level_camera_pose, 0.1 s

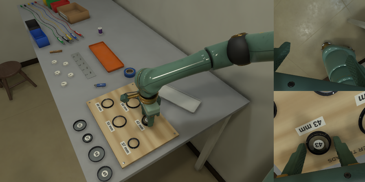R 32 625 457, 0 100 1, -34 -1 94, 54. L -242 402 -153, 0 100 0, 39 0 92, 110. Camera 658, -1 72 70, 100 2 0
R508656364500600501466499594054 L439600212500600500539500592110

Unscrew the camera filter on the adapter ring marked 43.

R508656364500600501514499599054
